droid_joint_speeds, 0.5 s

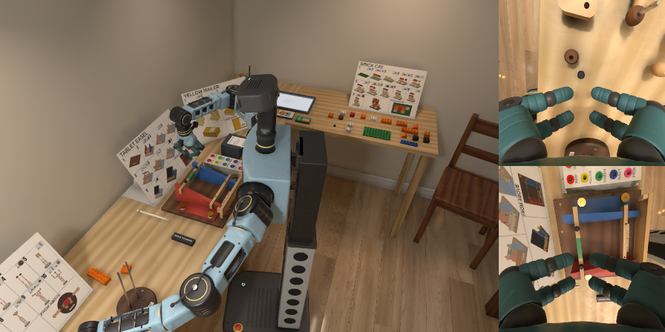R joints 88 65 -83 121 90 -105 -104, 392 -270 232, -6 -16 -98, -94 35 0, 17, tips 19 -17 109, 19 16 109, -19 16 109, -19 -16 109. L joints 54 66 -64 53 83 -76 162, 463 583 55, 0 0 -100, 100 -4 0, 20, tips 19 18 109, 19 -18 109, -19 -18 109, -19 18 109. Torso joints 713. Base. Camera 26 972 1212, 6 -77 -64, -100 -9 1

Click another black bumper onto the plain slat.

[0.00, 0.00, 0.00, 0.00, 0.00, 0.00, 0.00, 0.85, 0.000, 0.000, 0.000, 0.000, 0.000, 0.000, 0.000, 0.000, 0.000, 0.000, 0.000, 0.000, -0.10, -0.21, 0.01, -0.32, 0.00, 0.16, -0.14, 0.82, 0.000, 0.000, 0.000, 0.000, 0.000, 0.000, 0.000, 0.000, 0.000, 0.000, 0.000, 0.000, 0.000, 0.000, 0.000, 0.000]
